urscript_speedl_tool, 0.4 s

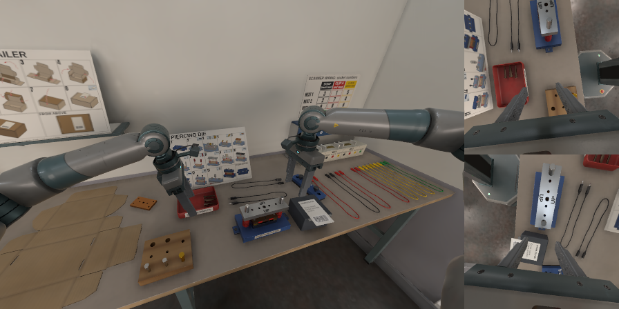R 240 399 450, 1 100 0, -29 0 96, 72. L -143 419 384, 22 97 7, 30 1 -96, 76. Base. Camera 1376, 0 50 86, 100 0 0

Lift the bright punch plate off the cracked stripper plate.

speedl(in_tool([0.205, -0.003, 0.049, 0.00, 0.00, 0.00]), a=5) # right
rq_move(112) # right
speedl(in_tool([-0.034, 0.080, -0.071, 0.00, -0.33, -0.01]), a=5) # left
rq_move(104) # left
set_base([0.000, 0.000, 0.000])
